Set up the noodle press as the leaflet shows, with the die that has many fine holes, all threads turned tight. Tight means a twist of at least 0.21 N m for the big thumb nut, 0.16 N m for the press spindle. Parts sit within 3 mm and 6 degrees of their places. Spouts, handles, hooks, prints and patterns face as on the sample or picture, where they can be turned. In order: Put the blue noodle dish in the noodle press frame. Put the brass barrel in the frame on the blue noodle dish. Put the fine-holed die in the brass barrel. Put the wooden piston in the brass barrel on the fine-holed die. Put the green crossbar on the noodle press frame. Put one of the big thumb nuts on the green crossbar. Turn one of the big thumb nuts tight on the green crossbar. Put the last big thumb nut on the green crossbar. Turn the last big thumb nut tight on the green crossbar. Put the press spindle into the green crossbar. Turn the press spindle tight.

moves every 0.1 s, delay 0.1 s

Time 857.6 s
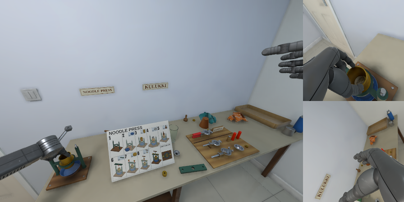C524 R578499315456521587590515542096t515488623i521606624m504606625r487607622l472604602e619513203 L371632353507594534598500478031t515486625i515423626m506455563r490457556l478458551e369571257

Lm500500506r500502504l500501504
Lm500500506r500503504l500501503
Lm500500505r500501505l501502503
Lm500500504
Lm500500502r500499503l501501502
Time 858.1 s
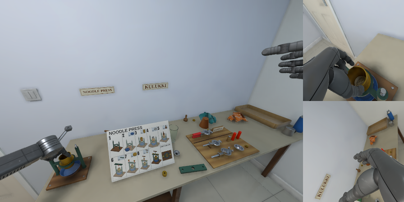C524 R578499315456521587590515542096t515488623i521606624m504606625r487607622l472604602e619513203 L371632353507594534598500478037t515489625i515418626m506456572r490460562l478461556e369571257

Lr500500502l500500501
Lr500500501l500499501
Lt500498500i500503500l500499502
L501494501t500492500i500508500
L501487501t500489500i500511500
L501478501t500490500i500505500
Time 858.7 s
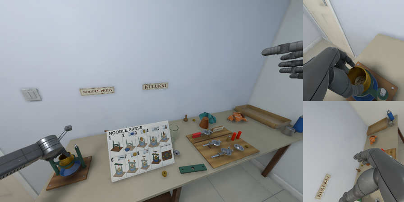C524 R578499315456521587590515542096t515488623i521606624m504606625r487607622l472604602e619513203 L371631353507594534598500478029t515484625i515423626m506456574r490460566l479461560e369571257

L501473501t500496500i500504500
L502466506501500499500t500498499i500504499
L505466514502499499500t500490497i501514497m500500498r500500498l500500498e502492508
L510474528503499500500t500496499i500504499m500501500r500499500l501500500
L514485540503499500500t500491498i501507498m500500498r500500498l500500498
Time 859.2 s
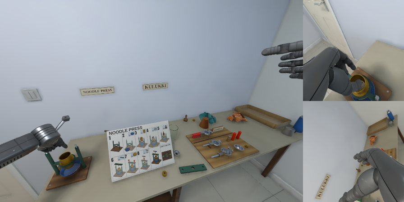C524 R578499315456521587590515542096t515488623i521606624m504606625r487607622l472604602e619513204 L372617356508593535598500479012t515473623i516436624m506457573r490460565l478461559e369568258

L515493544502499500500t499505502i499493502m500500501r500500501l500500501
L514496540502499500500
L511498532502499500500t500506501
L508499524502499500500
L505499513
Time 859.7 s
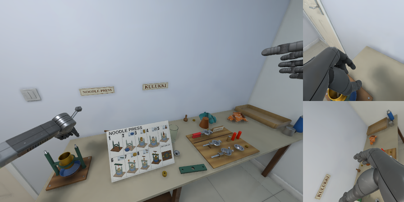C524 R578500315456521587590515542096t515488623i521606624m504606625r487607622l472604602e618513203 L378614374508592539598500480018t515476624i515430626m506457574r490460566l478461560e377570273

L503499504501500500500
L501499500
L500499500
hold
B501499500
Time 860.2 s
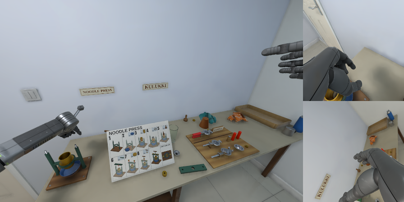C524 R578500315456521587590515542096t515488623i521606624m504606625r487607622l472604602e619513203 L379614377508591540598500481018t515476624i515430626m506457574r490460566l478461560e379571276

B504495498
B508490496
B513484494
B518478493
B522472491
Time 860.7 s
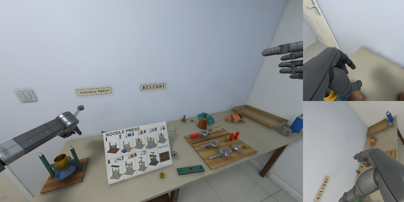C524 R578499315456521587590515542096t515488623i521606624m504606625r487607622l472604602e619513203 L380614377508591540598500480018t515476624i515430626m506457574r490460566l478461560e379571276

B526467489
B530463487
B533459485
B536455484
B538451483
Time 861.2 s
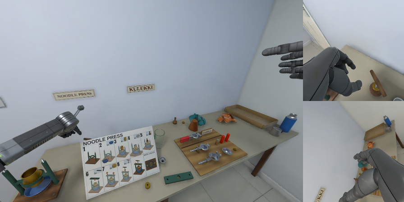C524 R578499315456521587590515542096t515488623i521606624m504606625r487607622l472604602e617513202 L379614377508591540598500480018t515476624i515430626m506457574r490460566l478461560e377571274

B541447482
B543445481
B546442480
B546441480
B547440480
